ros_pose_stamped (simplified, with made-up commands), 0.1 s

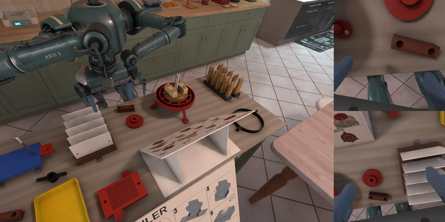R 438 -305 294, -1 1 -100, -37 -93 -1, 110. L 284 -68 94, -1 0 -100, -68 -73 1, 110. Base. Camera 802 -553 677, -36 60 -71, 82 57 6
right_pose: {position: {x: 0.4382, y: -0.3050, z: 0.2942}, orientation: {x: -0.982, y: 0.189, z: 0.004, w: 0.005}}
right_gripper: {position: 0.1098}
left_pose: {position: {x: 0.2835, y: -0.0678, z: 0.0942}, orientation: {x: 0.931, y: -0.365, z: -0.007, w: 0.002}}
left_gripper: {position: 0.1098}
base: {forward: 0.0000, left: 0.0000, turn_left: 0.000}

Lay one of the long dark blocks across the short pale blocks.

right_pose: {position: {x: 0.4318, y: -0.3596, z: 0.2972}, orientation: {x: -0.957, y: 0.292, z: 0.002, w: 0.003}}
left_pose: {position: {x: 0.2786, y: -0.1087, z: 0.0752}, orientation: {x: 0.931, y: -0.366, z: -0.005, w: 0.003}}
base: {forward: -0.0001, left: -0.0001, turn_left: 0.000}
